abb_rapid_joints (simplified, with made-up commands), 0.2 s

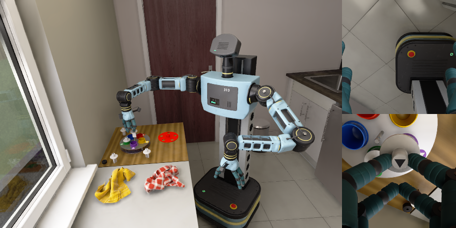R joints 91 71 -89 87 91 -93 -58, 487 -428 859, -1 0 -100, 27 96 0, 13, tips 19 -13 131, 19 15 131, -19 6 128, -19 -7 128. L joints 42 53 -60 119 -119 93 -33, 390 197 718, 0 0 -100, 0 -100 0, 112, tips 19 66 131, 19 -66 131, -19 -66 131, -19 66 131. Torso joints 577. Base. Camera 1186 568 1493, -67 -61 -42, -65 76 -8
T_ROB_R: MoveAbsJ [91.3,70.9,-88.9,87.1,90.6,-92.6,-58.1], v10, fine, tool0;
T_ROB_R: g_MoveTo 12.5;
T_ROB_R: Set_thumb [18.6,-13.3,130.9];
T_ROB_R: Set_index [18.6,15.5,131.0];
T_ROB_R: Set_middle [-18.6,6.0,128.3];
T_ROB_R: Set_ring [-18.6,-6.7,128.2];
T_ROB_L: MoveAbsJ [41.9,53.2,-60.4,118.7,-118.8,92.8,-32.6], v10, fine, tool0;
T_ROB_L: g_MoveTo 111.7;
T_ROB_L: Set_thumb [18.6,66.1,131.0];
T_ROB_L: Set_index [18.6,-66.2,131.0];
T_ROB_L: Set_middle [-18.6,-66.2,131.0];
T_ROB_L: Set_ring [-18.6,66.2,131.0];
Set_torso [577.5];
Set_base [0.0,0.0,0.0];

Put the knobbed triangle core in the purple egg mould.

T_ROB_R: MoveAbsJ [88.9,66.9,-89.7,82.6,89.5,-89.1,-59.0], v150, fine, tool0;
T_ROB_R: g_MoveTo 0.1;
T_ROB_R: Set_thumb [18.6,-4.3,127.0];
T_ROB_R: Set_index [18.6,2.1,125.8];
T_ROB_R: Set_middle [-18.6,1.2,126.3];
T_ROB_R: Set_ring [-18.6,-2.7,126.0];
T_ROB_L: MoveAbsJ [41.9,53.3,-60.4,118.8,-118.8,92.8,-32.5], v10, fine, tool0;
Set_base [-0.1,-0.2,0.0];
